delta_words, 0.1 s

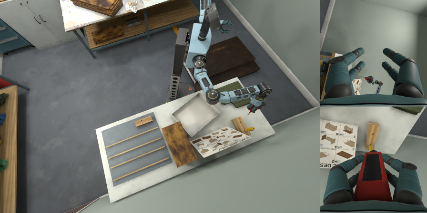R 686 965 319, 25 93 -28, 84 -7 53, 35, tips 19 -27 129, 19 24 129, -19 25 130, -19 -24 130. L 682 1018 1221, 83 -2 -56, 9 -98 16, 40, tips 18 28 131, 19 -28 131, -19 -29 131, -19 28 131. Base. Camera 1335, -4 94 34, 100 4 0

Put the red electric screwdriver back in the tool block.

R right 19 down 9 near 8 tipaway 5 cw 10 tipleft 5 close 15t500531487i502455470m502456474r502544473 L right 0 tipaway 0t500500500i500500501m500500500r500500500 B500500500
